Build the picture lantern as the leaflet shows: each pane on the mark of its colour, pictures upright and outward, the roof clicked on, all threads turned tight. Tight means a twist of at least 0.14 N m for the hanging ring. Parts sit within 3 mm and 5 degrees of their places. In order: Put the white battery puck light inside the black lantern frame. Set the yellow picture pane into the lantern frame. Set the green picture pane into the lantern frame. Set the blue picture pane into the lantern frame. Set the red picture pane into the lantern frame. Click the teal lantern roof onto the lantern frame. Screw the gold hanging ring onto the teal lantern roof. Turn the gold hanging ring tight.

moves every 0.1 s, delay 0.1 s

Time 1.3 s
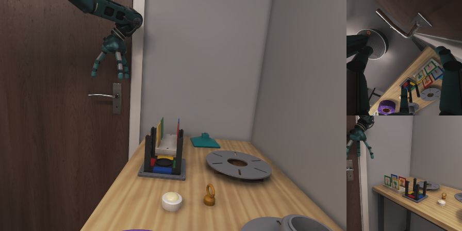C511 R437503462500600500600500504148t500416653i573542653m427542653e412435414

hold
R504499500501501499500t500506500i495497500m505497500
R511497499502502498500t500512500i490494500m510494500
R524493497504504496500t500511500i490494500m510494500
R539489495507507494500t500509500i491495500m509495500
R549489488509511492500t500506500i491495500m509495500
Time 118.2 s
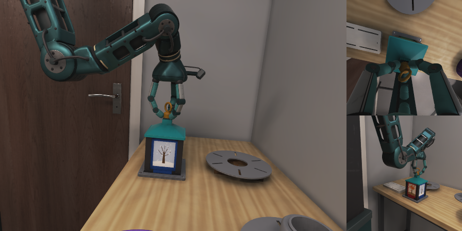C511 R497527390500600500469500405021t500481651i517510651m485509651e431497378

R499500501500545501500
R499500500500554500500t500508496i488493494m513493493
R500500500500551499500t500503499i496498498m504497498
R501499500500539499500t500499500i501500500m499500500
R500500500500509500500t500499500
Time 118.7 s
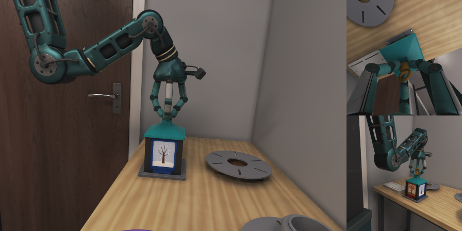C511 R497527390500600500408500461022t500481651i518510651m484509651e422500381

R500500500500477500500t500499500i501500500m499500500
R500500500500455500500
R501500500500446500500i499500500m501499500
R501500500500449500500t500506498i491495496m509495496
R501500500501461500500t500512495i484491492m516491491
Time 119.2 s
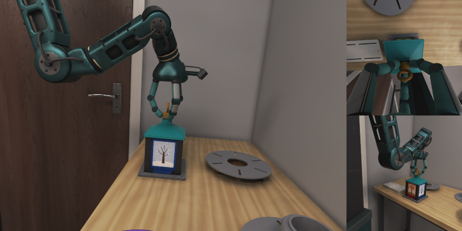C511 R497527390500600500454500411023t500481651i518510651m483510651e429498378

R500500500501491500500t500513494i482490490m518489489
R500500500500522500500m517490490
R499500500500545501500t500511495
R500500500500554500500t500508496i487492493m513493493
R500499500500551500500t500503499i495497498m504498498
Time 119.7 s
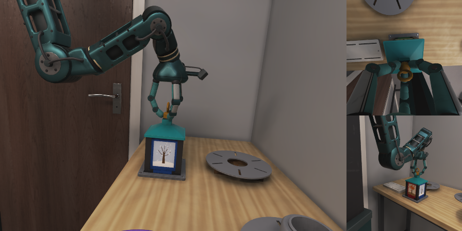C511 R497528390499600501431500427020t500482650i517510651m485509650e427498379

R500499500500539499500t500499500i501500500m499500500
R500500500500509500500t500499500m499501500
R500500500500478500500i501500500
R500500500500455500500
R500500500500446500500t500499501i502501501m497502501
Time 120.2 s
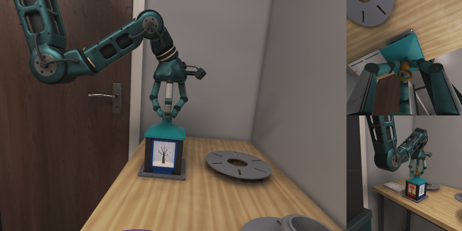C511 R497527390500600500418500442024t500480651i519511651m483510651e423500380

R501500500500449500500i499499500m501500500
R501500500500458500500t500506498i491495496m509495496
R500500500501475500500t500513494i483490491m517490491
R500499500t500513493i482490490m518490490
Rt500509496i486492493m514492493
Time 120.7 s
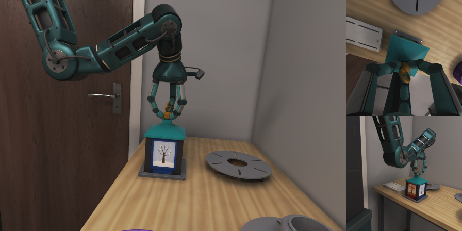C511 R497528390500600501475501403020t500483650i517510650m485509651e432497378

hold
Ri486492493m515492492
Ri485492492
hold
Rt500510495i484491492m516491491
R500498500t500511495
Ri484491491
Rm517491491
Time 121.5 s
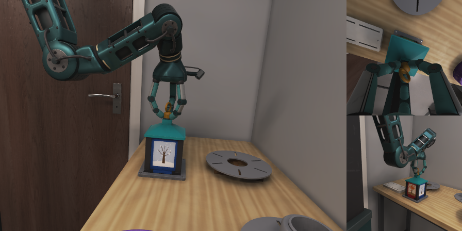C511 R497527390500600501475501403020t500482651i517510651m485509651e432497378

R500499500
hold
R500499500499508500500
R499499500499523500500
R499500500499539500500
R499500500500551499500
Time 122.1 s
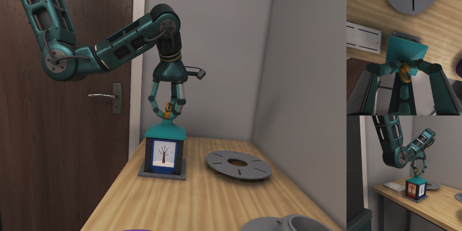C511 R497527390499600500454500411020t500482651i517510651m485509651e428498379

R499499500500553499500t500506498i491495496m509495496
R499499500500547499500t500499500i500500501m501500500
R500499501i501500500m499500500
R500500500500492500500t500499499i501501499m499501499
R500500500500465500500t500499499
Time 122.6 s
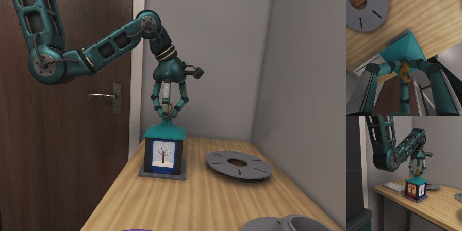C511 R497527390500600500408500461023t500481651i518511652m483510652e422500381

R500500500500449500500t500499500
R500500500500447500500i498499500m502499500
R501500500500452500500t500506498i491495496m509495496
R501500500500475500500t500512495i484491492m516491492
R501500500500508501500t500513495i482490491m517490491
